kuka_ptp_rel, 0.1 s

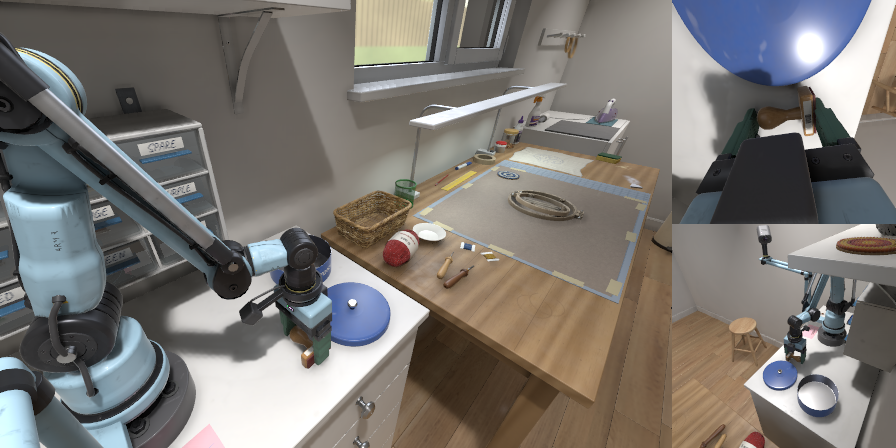R joints 18 13 152 0 90 -21, 259 -84 17, -1 0 -100, 5 -100 0, 77. Camera 62 -375 489, 59 62 -53, 72 -69 0

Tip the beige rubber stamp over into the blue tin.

GRIP(66.9)
